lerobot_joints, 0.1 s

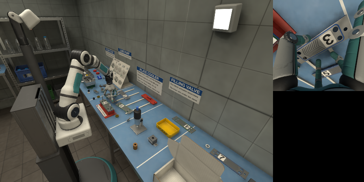R joints -44 31 103 0 47 36, 447 373 35, 0 0 -100, 99 14 0, 73, tips 0 -45 146, 113 -37 129, 26 36 146, -27 36 147, -111 -36 131. Torso joints 644. Base. Camera 153 -788 786, 39 77 -51, 89 -46 0
{"j1.pos": -43.7, "j2.pos": 30.5, "j3.pos": 102.6, "j4.pos": 0.4, "j5.pos": 46.7, "j6.pos": 35.6, "grip.pos": 46, "thumb_x.pos": 0.0, "thumb_y.pos": -44.6, "thumb_z.pos": 146.4, "index_x.pos": 113.1, "index_y.pos": -36.9, "index_z.pos": 128.9, "middle_x.pos": 26.2, "middle_y.pos": 36.1, "middle_z.pos": 146.4, "ring_x.pos": -26.6, "ring_y.pos": 36.4, "ring_z.pos": 146.7, "little_x.pos": -111.3, "little_y.pos": -35.8, "little_z.pos": 130.7, "t1.pos": 644.5, "forward.pos": 0.0, "left.pos": 0.0, "turn_left.pos": 0.0}

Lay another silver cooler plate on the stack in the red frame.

{"j1.pos": -43.7, "j2.pos": 31.3, "j3.pos": 102.8, "j4.pos": 0.4, "j5.pos": 45.7, "j6.pos": 35.6, "grip.pos": 47, "thumb_x.pos": 0.0, "thumb_y.pos": -44.4, "thumb_z.pos": 146.5, "index_x.pos": 112.8, "index_y.pos": -36.4, "index_z.pos": 129.2, "middle_x.pos": 26.0, "middle_y.pos": 36.0, "middle_z.pos": 146.4, "ring_x.pos": -26.4, "ring_y.pos": 36.0, "ring_z.pos": 146.7, "little_x.pos": -112.7, "little_y.pos": -36.3, "little_z.pos": 129.2, "t1.pos": 644.5, "forward.pos": 0.0, "left.pos": -0.2, "turn_left.pos": 0.0}
